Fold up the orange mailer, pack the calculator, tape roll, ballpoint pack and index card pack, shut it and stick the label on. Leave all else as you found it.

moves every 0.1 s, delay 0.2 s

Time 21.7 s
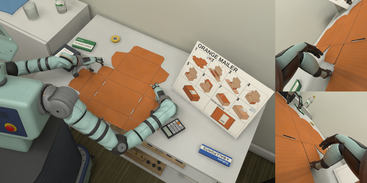C556 R524805447489589545478454586051t512508605i518572605m503572605e479779365 L443806493531594516417535457051t512492605i518428606m504428605e336779467

R478500465 L481500470
R479500468t502494500 L483501472
R483500473 L486501477e489510490
R490500484t502494501 L491501486
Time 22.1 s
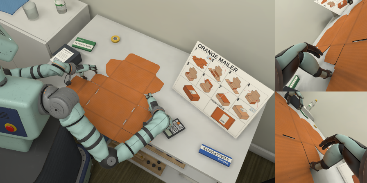C556 R514805430490588546479453586053t513507604i518572605m503572605e466779348 L434806478531594515416535458053t512493605i518428606m504428605e327788459

Lt502506499
hold
hold
R498489502t501494500 L499488500
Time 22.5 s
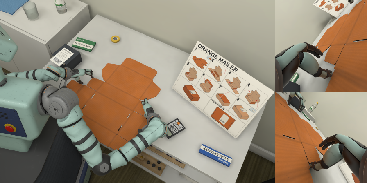C556 R511805425489588546479453586053t513507605i518572605m503572605e464779345 L431806474531594515416534458052t512493605i518428606m504428605e326789458

R496478508500498500500 L497474502500502501500
R487473526502495501500t499501500e513498509 L483462506500507503500t499499501
R476475544503492502500t499504500e516504520 L465455510500512505500t499496501
R471480553503490502500 L453459514499514507500
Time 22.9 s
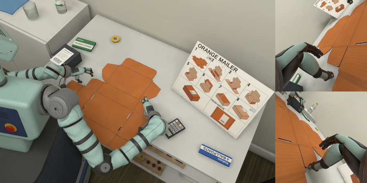C556 R510801427488589545478454586058t514502605i518572605m503572605e465777344 L431801474530594514415533459058t514498604i518428606m504428605e326788460

R469483555503489502500t499503500 L447466516499515508500t499497500
R469486555503490502500 L443474518499515508500
R468488555503490501500 L441479519498515508500
R467490555503490501500 L440484521498515508500
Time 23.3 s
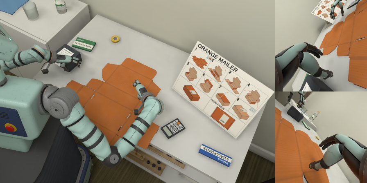C556 R499792449479586546467450580055t513505605i518572605m503572605e473779355 L412785480523597509406525476054t513495605i518428606m504427605e312776475

R467491555503490502500e510509551 L440487523498515508500e451469504
R467492555504490502500 L439491524499515508500e456473498
R466494555504490502500 L440494523499515508500e461476495
R465496554503490501500 L446497521498514508500e470480494
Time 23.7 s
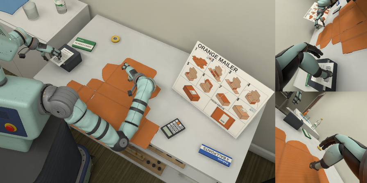C556 R485788473470584545457446572054t513506605i518572605m503572605e480782375 L386778489514599503401514497054t513494605i518428606m504427605e289762480

R464496554503490501500 L455499518498511506500
R464498554503490502500 L474499511499506504500
R463500554503490502500 L490499503500502502500
R462502553503490501500 L498499500
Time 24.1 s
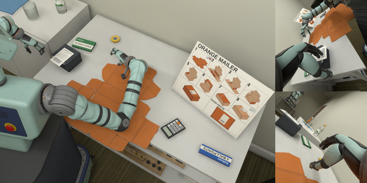C556 R469787498461581543448442562054t513506605i518572605m503572605e480783399 L363777498504600500402504517054t513494605i518428606m504427605e275754477

R461504550503491501500
R464505544503492501500
R469506535503493501500
R481503519
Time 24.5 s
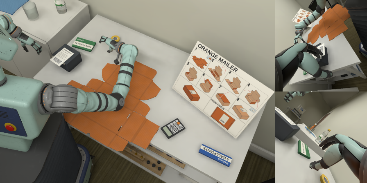C556 R453788521452578539441438551054t513506605i518572605m503572605e472781425 L361777499502600500402502519054t513494605i518428606m504427605e274753477

R493500505500499500500
hold
hold
hold
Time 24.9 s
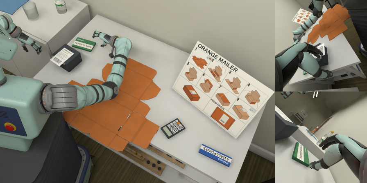C556 R444790531448577537438436545054t513506605i518572605m503572605e466778436 L361777499502600499402502519054t513494605i518428606m504427605e274753477

hold
R500499499 L500499499
L500500499
hold
hold
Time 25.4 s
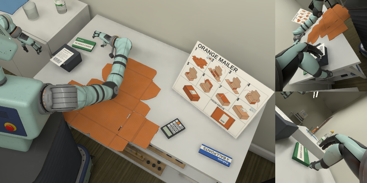C556 R444791531448577537438436546054t513506605i518572605m503572605e466778436 L361777499502600499402502519054t513494605i518428606m504427605e274753477

L500498499
hold
B498498498
B492493492
R501498498501500500500 L501498498 B483485484
B475477477
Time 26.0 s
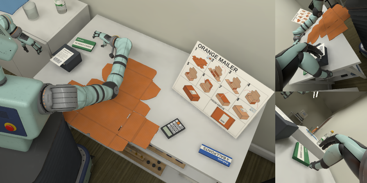C556 R445791531448577537438436546054t513506605i518572605m503572605e467778435 L361777499502600499402502519054t513494605i518428606m504427605e274753477

B468471470
B461465464
B456461459
B453459456
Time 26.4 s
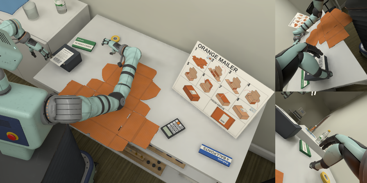C556 R462791513451577541441436549054t513506605i518572605m503572605e477778416 L376777487502600499403502526054t513494605i518428606m504427605e288753471

B452459455
B452459456
B454460458
B459464462
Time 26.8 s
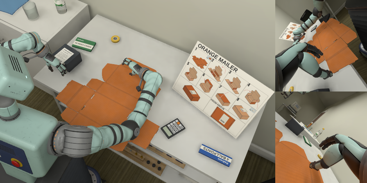C556 R491791476457577547448436557054t513506605i518572605m503572605e493778378 L403777461502600499408502538054t513494605i518428606m504427605e313753457

B465469467
B473475474
R497499502 B481482481
B489490489
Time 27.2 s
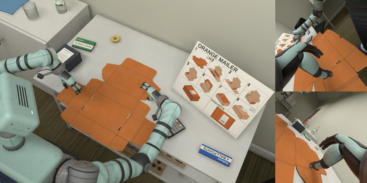C556 R513790438462576552456435562054t513506605i518572605m503572605e503778342 L423777434502600499413502549054t513494605i518428606m504427605e333753441

hold
hold
hold
hold
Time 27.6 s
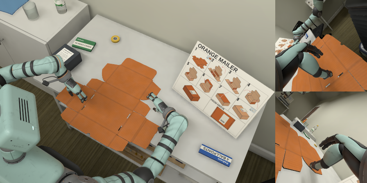C556 R518791427465577554458436564054t513506605i518572605m503572605e505778331 L429777426502600499415502552054t513494605i518428606m504427605e340753436

hold
hold
hold
hold
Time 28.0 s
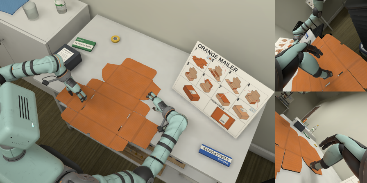C556 R518791427465577554458436564054t513506605i518572605m503572605e505778330 L429777427502600499415502552054t513494605i518428606m504427605e340753436

hold
hold
R501506498 L507516486500499500500
R502515497 L515533473501498501500
